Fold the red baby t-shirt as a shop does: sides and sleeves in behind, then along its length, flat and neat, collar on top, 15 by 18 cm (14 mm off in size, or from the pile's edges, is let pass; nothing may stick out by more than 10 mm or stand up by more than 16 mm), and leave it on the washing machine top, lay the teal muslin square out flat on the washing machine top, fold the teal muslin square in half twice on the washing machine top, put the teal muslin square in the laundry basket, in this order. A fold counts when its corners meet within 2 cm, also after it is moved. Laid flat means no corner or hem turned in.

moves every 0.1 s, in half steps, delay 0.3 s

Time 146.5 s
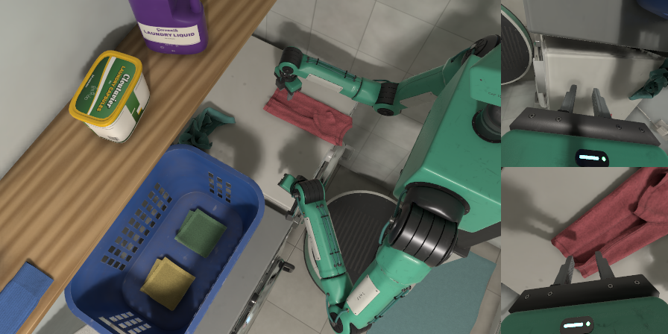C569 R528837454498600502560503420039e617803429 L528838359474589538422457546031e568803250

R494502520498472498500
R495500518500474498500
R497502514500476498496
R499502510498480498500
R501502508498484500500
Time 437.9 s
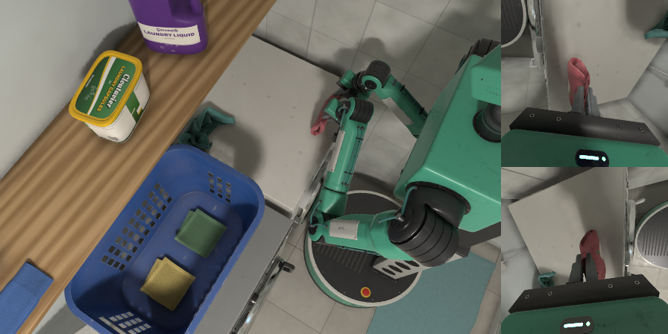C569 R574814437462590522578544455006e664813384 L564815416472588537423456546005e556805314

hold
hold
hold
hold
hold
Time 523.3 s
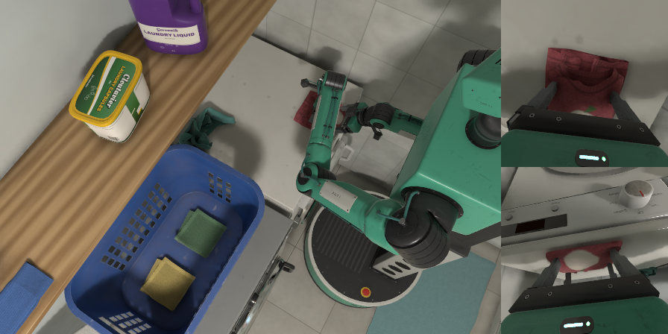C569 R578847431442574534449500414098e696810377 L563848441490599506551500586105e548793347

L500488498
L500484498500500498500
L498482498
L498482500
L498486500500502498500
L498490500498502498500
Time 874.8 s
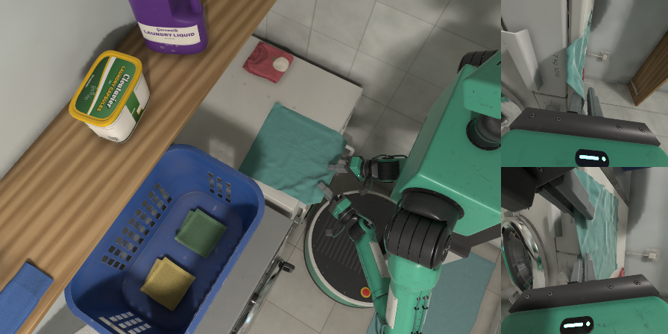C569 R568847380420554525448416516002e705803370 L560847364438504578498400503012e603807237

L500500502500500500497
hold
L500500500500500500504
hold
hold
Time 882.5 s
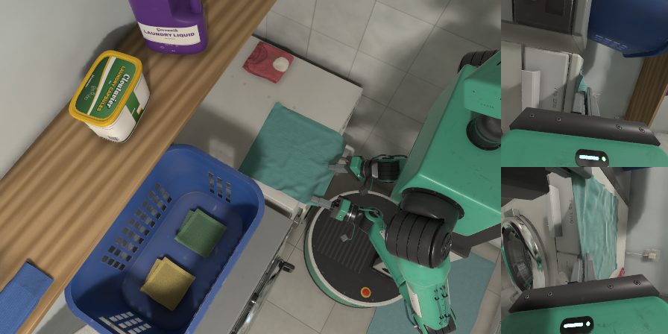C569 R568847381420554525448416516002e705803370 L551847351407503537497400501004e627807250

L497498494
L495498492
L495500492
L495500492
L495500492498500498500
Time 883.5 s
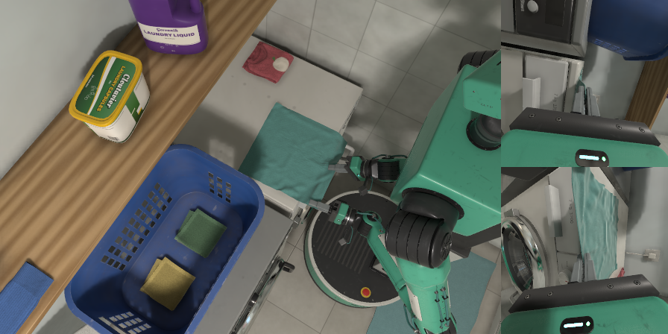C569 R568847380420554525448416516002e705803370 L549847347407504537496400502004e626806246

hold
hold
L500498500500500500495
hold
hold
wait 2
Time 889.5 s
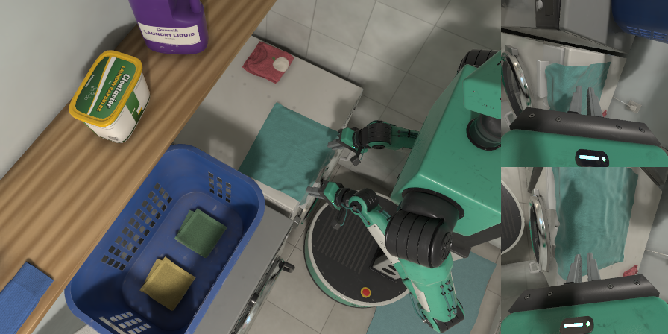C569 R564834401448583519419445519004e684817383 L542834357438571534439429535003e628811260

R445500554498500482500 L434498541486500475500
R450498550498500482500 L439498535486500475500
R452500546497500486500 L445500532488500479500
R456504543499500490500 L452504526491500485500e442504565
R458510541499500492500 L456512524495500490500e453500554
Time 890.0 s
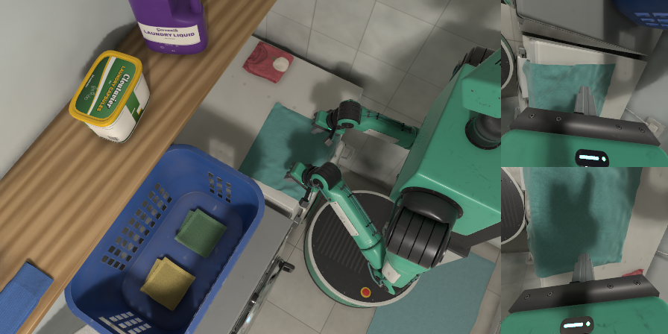C569 R549834416463591516410460520000e656823393 L524834369457587524425451544000e603822286

R459514539499500494500 L458516523495500490500
R459520535499500494500 L458522523495500490500
R461522533501500492500 L460524521495500490500
R463522531500500494500e457492529 L462528519495500492500
R465522529499500494500e459492529 L466526517495500492500
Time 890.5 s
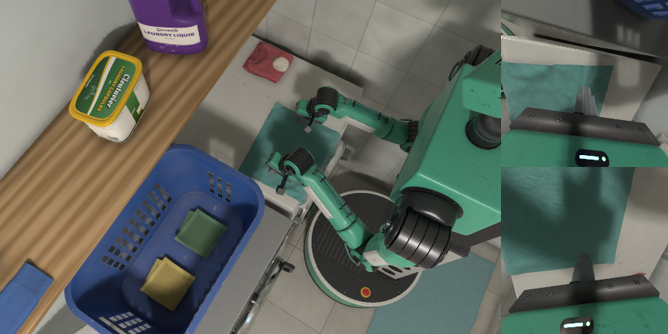C569 R538839426470594515408467520000e640822400 L512839375467593519420462547000e590822300

R468522527499500494500 L471526516497500492500
R470520524 L473524514497500494500
R472518520500500496500 L475522510497500494500
R479516516 L479518508496500496500
R487510509500500498500 L488510505498500498500
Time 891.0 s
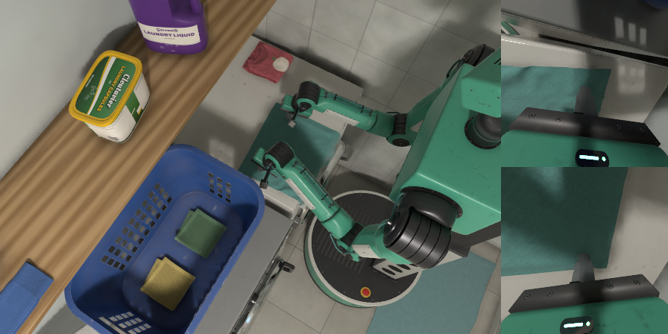C569 R528845433475596514406473520000e630820406 L503846380474595515418470549000e580821307

L498502502
hold
hold
hold
R502498500
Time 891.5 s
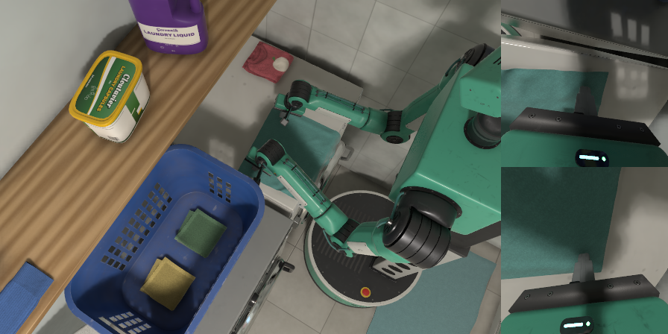C569 R526847435477596514405474520000e626819407 L501848381476596514417472549000e577820309

L502498498
R504496498 L502498496
hold
hold
hold
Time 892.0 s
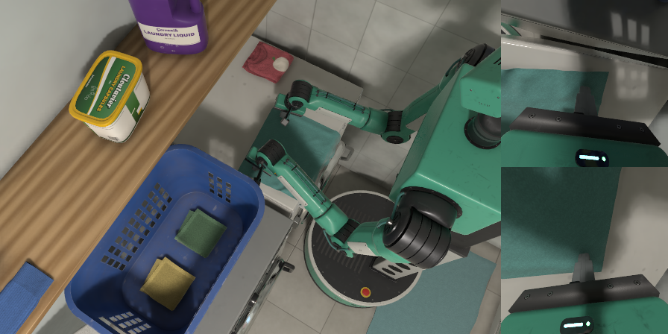C569 R526847435477596514406474520000e627819407 L501848381476596514417472549000e577820309

R500504500 L500502500
R500508500 L500506500
R498510502 L500510500
R498510502 L500512502
R500510500 L500510502
R500510500 L500508500
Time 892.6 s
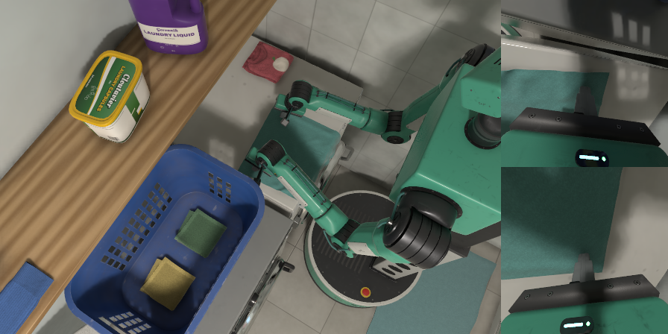C569 R526848435477596514406474520000e627819407 L501849381476596514417472549000e577820309

hold
hold
L500500500
hold
hold
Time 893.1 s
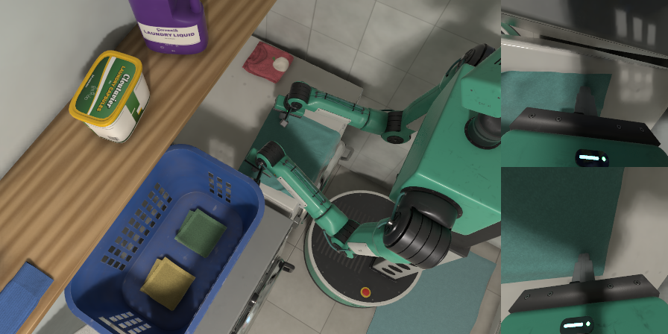C569 R525850435477596514406474520000e627819407 L501852381476596514417472549000e577820309

hold
hold
L500502500
R500504500
hold
L500504500
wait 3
R500504502 L500504502500502498500
R500504504 L498504506500502500500
R497504508 L493502509
R495502512 L493502511500502502500
R495502514500502500500 L491500513500504502500
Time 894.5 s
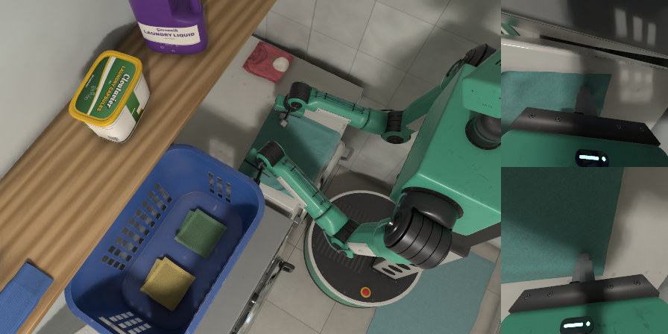C569 R525850436476596514406474520000e626819407 L500852382477596514418473550000e576820309

R495502514 L491500513
R493502513 L491500515500504502500
R493500515 L491500517500504502500
R493500515 L489498517500504502500
R493500517500502500500 L489498517502504502500
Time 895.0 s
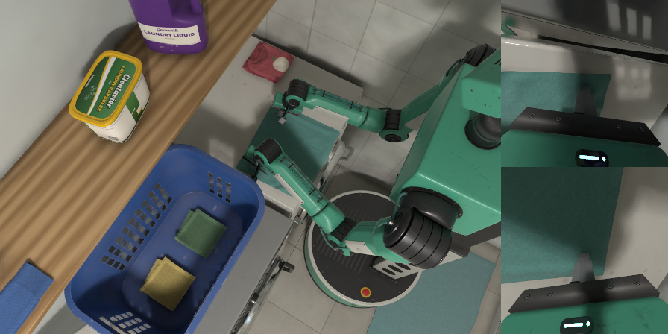C569 R523850439476596514406474521000e624818409 L498852385476596514419472552000e573819311

R493500517 L488498519502504502500
R493498517 L488498519500504502500
R491498517 L486498519500506502500
R491498517500500502500 L488498519500506502500
R491498517500502502500 L488498519500504504500
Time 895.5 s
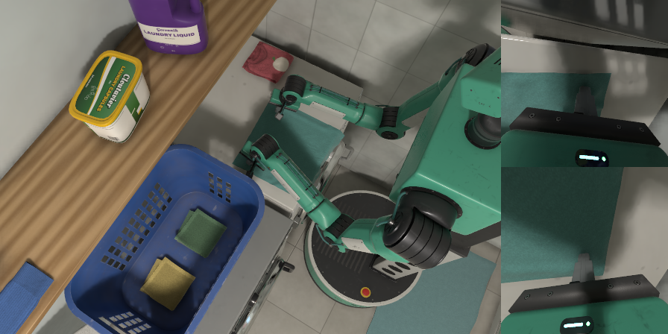C569 R521850443477596514406474522000e621817411 L495852390475595515421470554000e570818314

R491498517 L488498519500504504500
R491498517 L486498519
R493500515 L486500519500504502500
R493502515 L489500517500504502500
R491502515500502500500 L491500515502504502500
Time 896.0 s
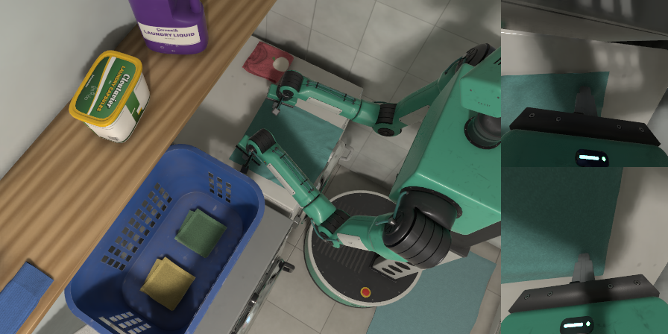C569 R518850448476596514406474522000e618816414 L491852395473595516425469558000e565816317

R491502515 L489500517502504502500
R493500513 L489498515500504502500
R495500514 L489498513500504502500
R495500514 L491498511
R495500512 L493498511500502502500
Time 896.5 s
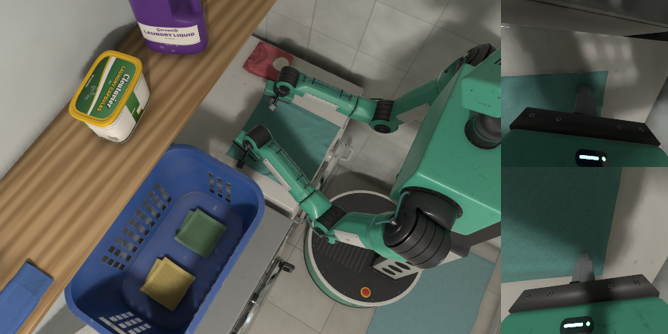C569 R515850452476596514406474523000e616814416 L488852400472594517427468560000e562814320

R495500510 L493498509500502502500
R498500506 L496500506500502502500
L498502502
R502502500 L500502500
hold
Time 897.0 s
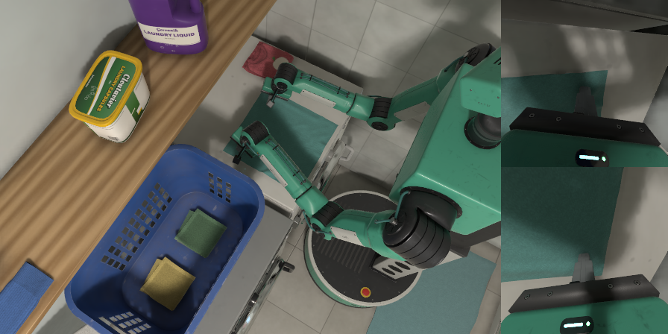C569 R514850455476596514406474523000e614813418 L485852403471594518429467562000e560813322

hold
R502486498500502500500 L502486498
R506472497 L504472494
R508462495 L509462493
R513462491 L513462489
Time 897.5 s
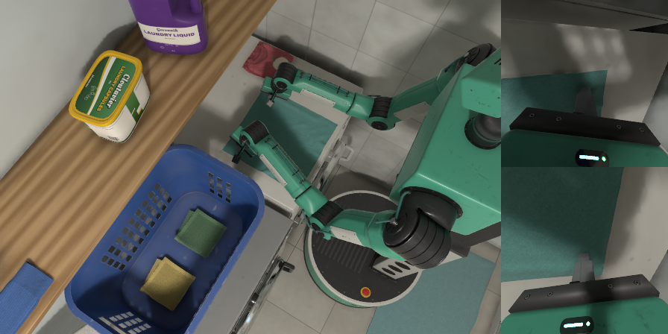C569 R514849455477596514406474524000e614813418 L485851403471594518429467562000e560813322

R517466489500502502500 L517466487502498502500
R521472486500504504500 L521472484
R530476480502506504500 L530476478502498504500
R538476475502506504500 L536476475504498504500
R549476468501506506500 L545476470504496504500
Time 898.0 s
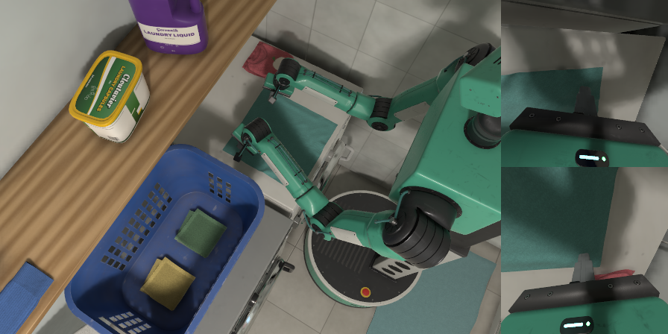C569 R517841454476596514407473525000e616815416 L488843401470594518429465562000e562814320

R557478465501506506500 L549476466504496502500
R561480461501506506500e554518472 L553480462504498502500e547518470
R566482459500506504500e559516471 L557484461504498504500
R568486457500506504500e561514467 L562488459504496504500
R568490457501506506500e563514461 L564490459504496504500
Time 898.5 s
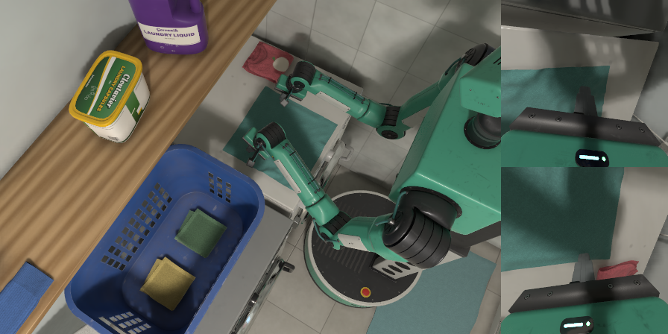C569 R529836446471594517410468530000e628820409 L499837393467592520429461559000e572819312

R566494459501508506500e563512461 L562494459504496504500
R561496461501508506500e563506461 L559496461504498504500
R557498465501508506500 L557498463506498504500
R555500466499508508500 L555498464505496506500
R555500466499508508500 L555500464505496506500
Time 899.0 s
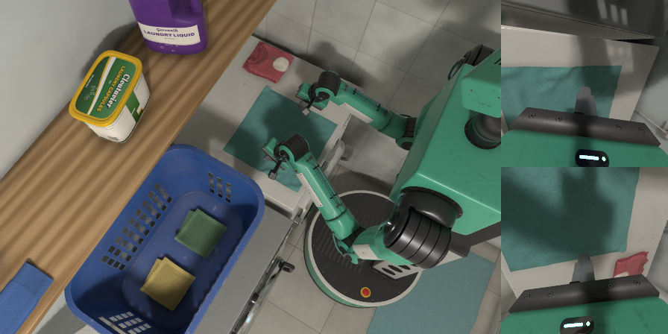C569 R546833436468593519414463535000e646823399 L515834383462590523429456555000e587822300

R555500468501508508500 L553500464505496506500
R551500470501506508500e565492467 L553500464506498504500
R549502470500506506500e565490469 L551500466506498504500
R547502472500506506500e561486469 L549498468504498504500
R542502473500508506500e559484467 L547498472504498504500
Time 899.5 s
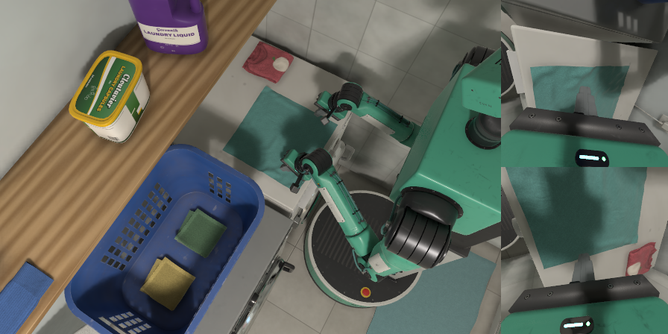C569 R562833427462590522421456542000e663822388 L530834373457586526430449550000e601822286

R540502477501506506500 L542500473504498504500
R538502479501506506500 L542500475504498504500
R534502481500504506500 L536500477504498504500
R528502482500504504500 L530500480504498504500
R517502489 L519498488
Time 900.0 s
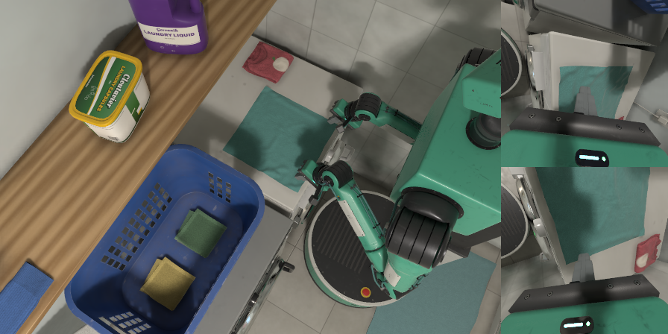C569 R572834421459588525425452546000e679817380 L541834366453584529431445547000e613819274

hold
hold
hold
L500500500
hold
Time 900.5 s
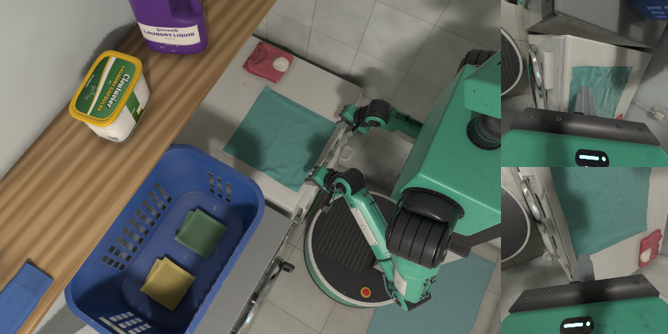C569 R576834418457587526428450548000e684815377 L546834363451582530432442545000e617817269

hold
hold
hold
hold
hold
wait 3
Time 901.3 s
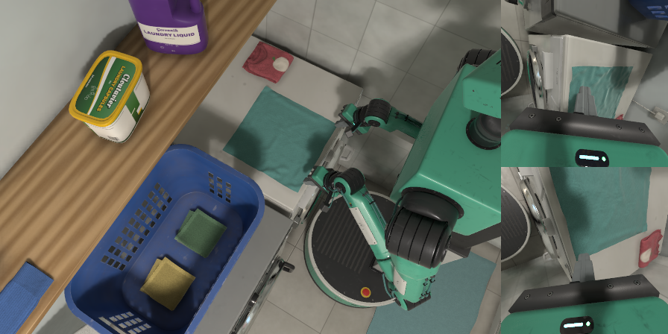C569 R576834419457587525427450548000e684815377 L546834363451582530432443545000e617817270

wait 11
R496502502 L496504502498500498500
R492506505500498498500 L492510505498500496500
R487510509 L487514509498500496500
R485512511500498496500 L483514509497500494500
R485514511500498496500 L483516511497500494500
R485516509498496496500e484510521 L485520511497500494500e488508527
R485518509498496496500e484510523 L485522511495500494500
R485520511500496496500 L485524509495500492500
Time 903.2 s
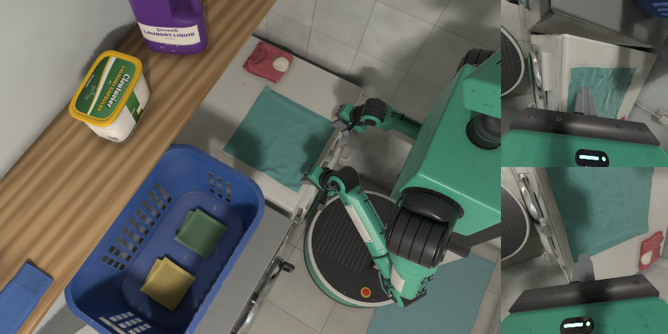C569 R573836421459588525426452546000e680817379 L543837365454585528429447546000e613819274

R485522509500496496500 L485524509497500492500
R487522509 L485524509497498492500
R489522507500498498500 L487524509497498494500
R489522507500498498500 L491522507
R492522505 L492522505
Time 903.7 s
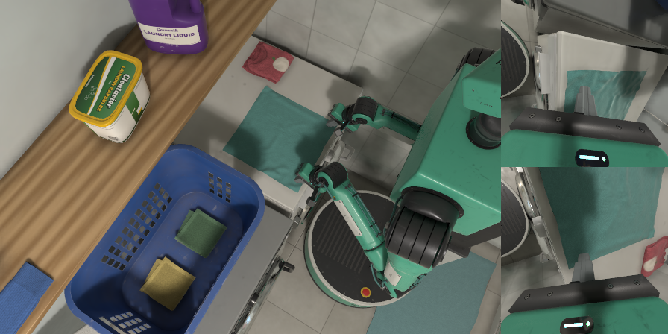C569 R569842423461589523422455544000e675819384 L538844367460589524426454548000e609821280

R494520505 L492522503
R496518504 L494518503500500500500
R496514502 L496514502
R498510500 L498508502
R500502500
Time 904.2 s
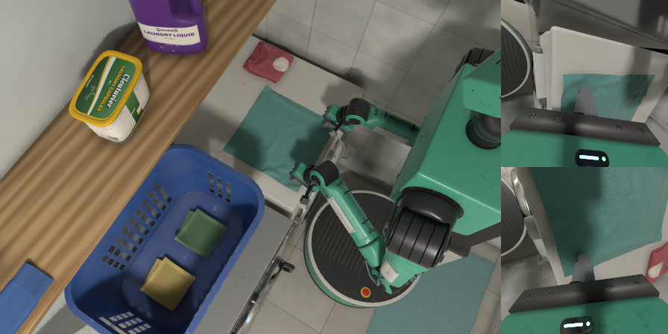C569 R566848425462590523421456543000e673820385 L535850369462590523424456548000e606821282

hold
hold
hold
R502504500
L502504498
hold
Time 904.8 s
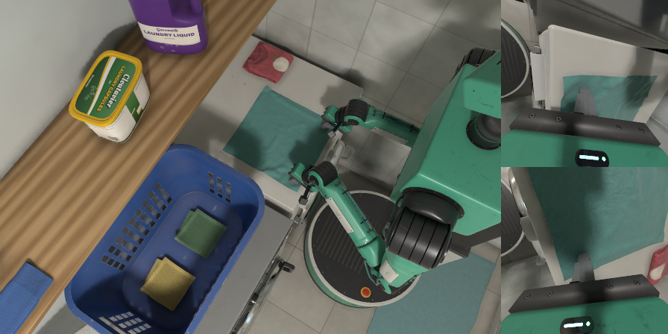C569 R565850425462590523422455543000e673820385 L535851370462590523424456548000e606821282

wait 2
R502504498 L504504498
R506504497 L508504495
R511504493 L513506493498502498500
R515506491 L515506491
R517508489 L515508489
R519510490 L517508489498500500500
R519510490 L519510488
R517512489498498496500 L519512490
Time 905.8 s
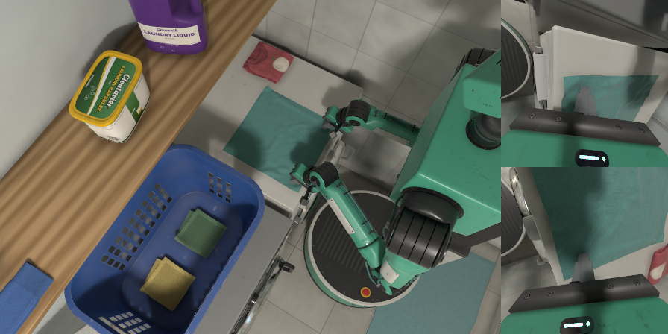C569 R567850424461589523422455543000e676819384 L537851369462590523425456549000e607821280

R517512489 L517512489
R515512491 L515512491
R513512493 L513512493
L508512495
hold
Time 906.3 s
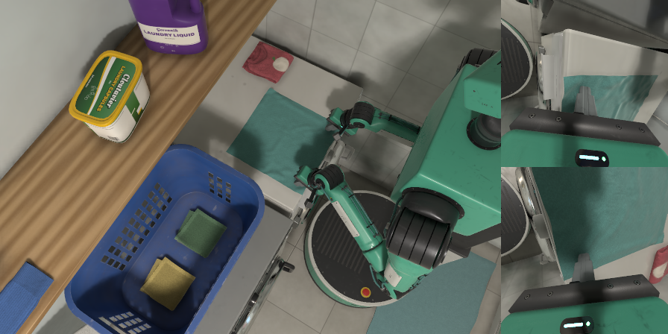C569 R571850422461589522421455543000e679818382 L540851367462589523425455549000e610820277

hold
R506512497 L506512497
R508512495 L508512495496500496500
R508512495498500496500 L511512493
R510512495 L511512493
R508512495 L511512493
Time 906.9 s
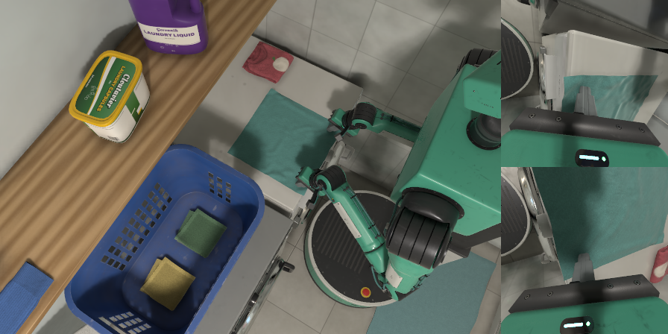C569 R572850422461589523421455543000e680817382 L541851366462589523425455549000e611820277

R508512495498502496500 L511512493
hold
hold
R504512498
hold
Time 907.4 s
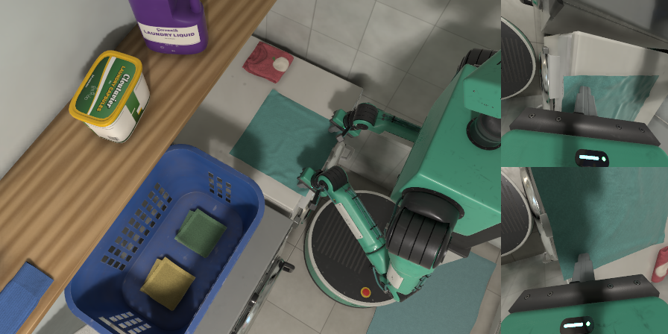C569 R573850421462590522421456544000e681817381 L543851365462590523425456549000e612820276

hold
R506502497502498500500 L504500494498500502500
R510490497504498504500 L507490493501500506500
R512482495507498509500 L509482491505500510500
R517478493509500513510 L513478489509500513510
R521480492509500515508 L517480485511500517508
R525482490509498515511 L522482482512500519508
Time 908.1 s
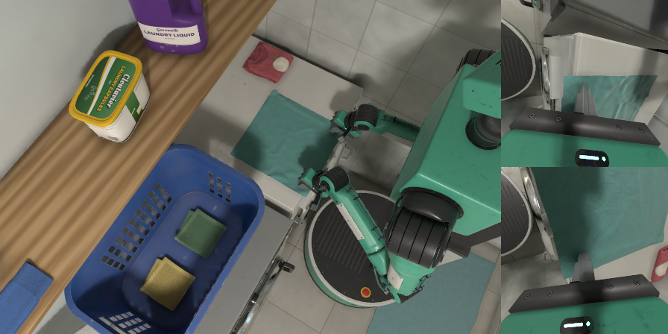C569 R574849421460589524422454542000e684816380 L543850364460589523426454548000e614819273

R527486488511498517500e561470491 L524486480514498521500
R529488488511500517511e565464487 L526486480516498523506
R531490489510500519500 L528490478518498526500
R531492489510500519507 L526492478518500526508
R529496488510500519500 L522498482516500525500
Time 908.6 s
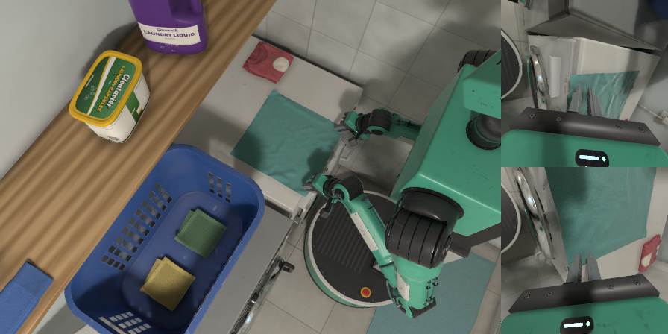C569 R581844418448579532430439537018e699809376 L549845360444576533436435541018e623813260

R525500492510500519508 L515502485516500525508
R521508494510500519500 L511510487516500525500
R518514496512500519508 L509516489516500523507
R516518495510500519500 L509520491514500523500
R510518497509498517500 L505522492512500521503
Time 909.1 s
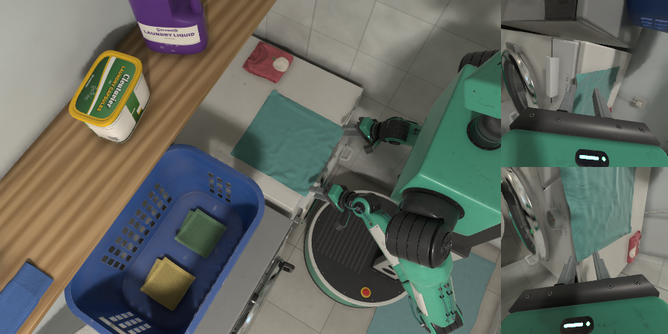C569 R588843416435566539442425530033e712797369 L553845355428555542453417529034e635803250

R500518502507498511500 L500522498509502515500
R493518507504500504504 L492518503
R483518509 L481514508
R479516510 L477512510
R485510509 L485508507
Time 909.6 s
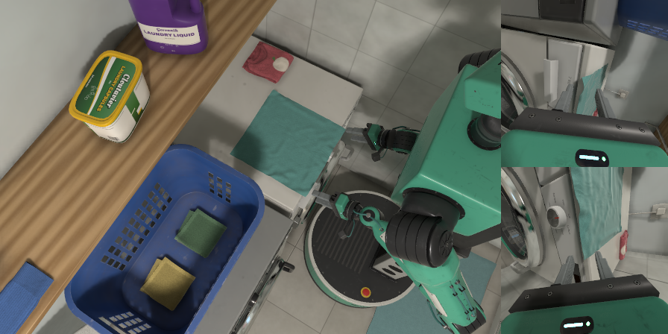C569 R589848416428554543451416524045e713793363 L554850354421539548467408521044e642800252

hold
hold
hold
hold
hold
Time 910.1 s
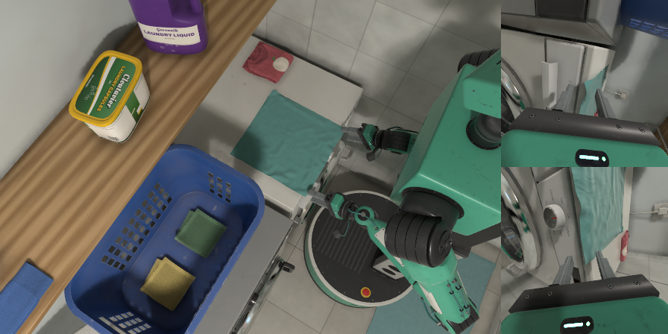C569 R587850418428555543451416524045e711796364 L551852355421540547466408521044e640802254

hold
hold
R498502500 L498500502
Re500502502
hold
L500500500
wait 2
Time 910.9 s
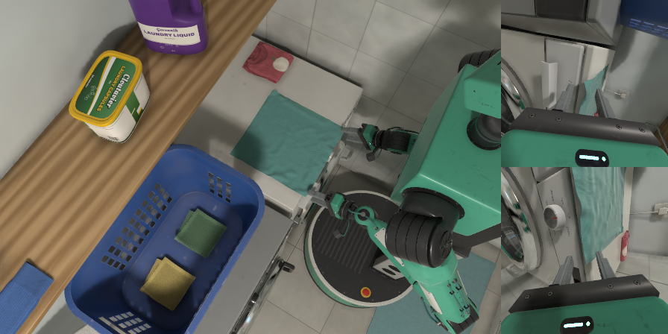C569 R586850417428555543451416524045e711796364 L551852355421540547466408521044e640802254

R496500504502500502500 L496500502500500502500
R493500507 L494500503502498502503
R491502509 L490500503
R491502511500500500503 L488502505
R489504513500502502500 L486502505502500502500
R487504513 L485500507
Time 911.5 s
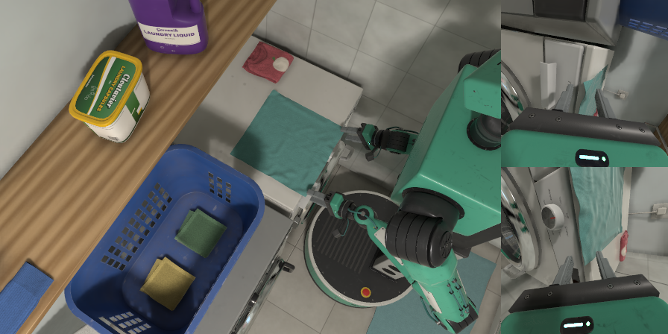C569 R585850419427553543452416524045e710797365 L550852356420538547467408520047e640803255

R487504511 L485500507
R487502509 L483500507
R487504509e493512517 L485502507
R487504509 L487502507
R489504507 L490502505
